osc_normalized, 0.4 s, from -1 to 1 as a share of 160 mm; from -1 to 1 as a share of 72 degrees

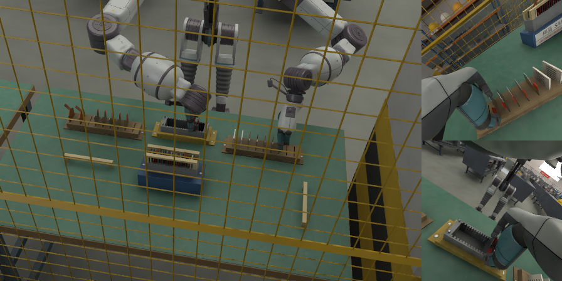R 598 24 77, -1 -2 -100, -100 1 1, 29, tips 22 24 153, 22 92 155, 9 55 81. L 632 375 70, 0 0 -100, -100 1 0, 31, tips 21 -22 153, 22 -92 155, 9 -54 82. Base. Camera 2002 209 1420, -70 -5 -71, -14 99 6

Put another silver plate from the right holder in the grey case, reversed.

[0.000, 0.000, 0.000, 0.000, 0.000, 0.000, 0.77, 0.000, 0.000, 0.000, 0.000, 0.000, 0.000, 0.000, 0.000, 0.000, 0.000, 0.000, 0.000, 0.000, 0.000, 0.000, 0.28, 0.000, 0.043, 0.000, 0.000, -0.047, 0.000, 0.000, 0.000, 0.053, 0.000, 0.000, 0.000]
